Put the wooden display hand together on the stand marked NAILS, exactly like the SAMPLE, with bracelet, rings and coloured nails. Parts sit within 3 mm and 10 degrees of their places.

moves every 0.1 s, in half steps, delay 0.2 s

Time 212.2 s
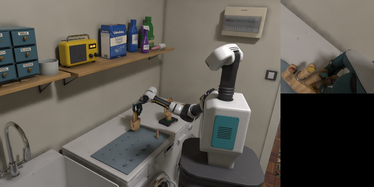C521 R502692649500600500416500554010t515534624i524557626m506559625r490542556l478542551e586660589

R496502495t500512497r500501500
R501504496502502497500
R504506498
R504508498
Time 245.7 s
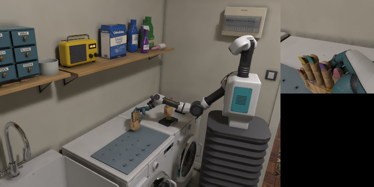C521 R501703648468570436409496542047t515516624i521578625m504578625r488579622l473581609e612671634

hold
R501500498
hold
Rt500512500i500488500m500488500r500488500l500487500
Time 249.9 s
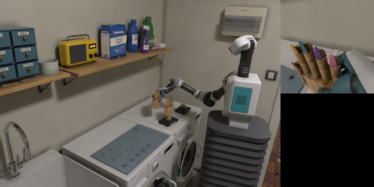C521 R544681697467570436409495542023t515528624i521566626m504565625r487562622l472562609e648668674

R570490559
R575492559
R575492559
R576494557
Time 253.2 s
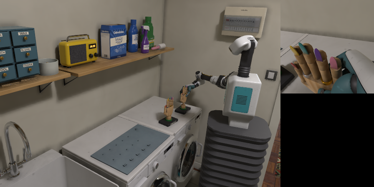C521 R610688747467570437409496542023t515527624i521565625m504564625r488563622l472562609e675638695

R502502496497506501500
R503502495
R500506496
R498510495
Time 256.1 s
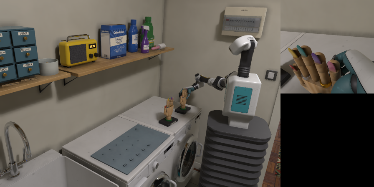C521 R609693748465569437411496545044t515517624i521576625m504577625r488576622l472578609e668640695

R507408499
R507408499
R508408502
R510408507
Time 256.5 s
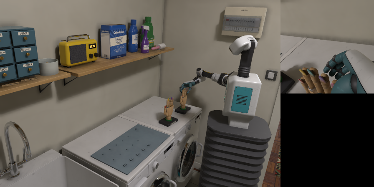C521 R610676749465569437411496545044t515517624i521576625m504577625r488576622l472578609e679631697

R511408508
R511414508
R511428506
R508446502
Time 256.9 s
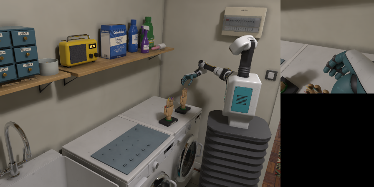C521 R612659752465569437411496545044t515517624i521576625m504577625r488576622l472578609e681624698

R504470497
R501488494
hold
hold
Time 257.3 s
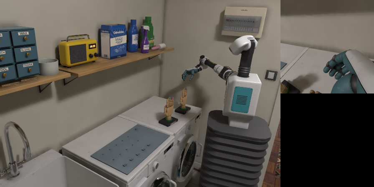C521 R613650753465569437411496545044t515517624i521576625m504577625r488576622l472578609e680621698

hold
hold
hold
hold
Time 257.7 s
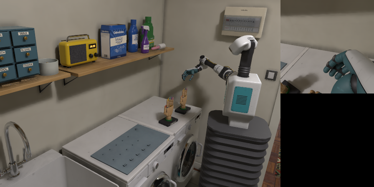C521 R613650753465569437411496545044t515517624i521576625m504577625r488576622l472578609e680621698

hold
hold
hold
hold
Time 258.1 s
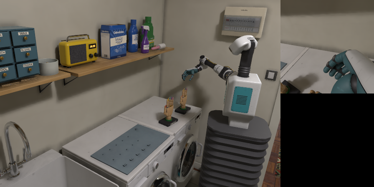C521 R613650753465569437411496545044t515517624i521576625m504577625r488576622l472578609e680621698

done
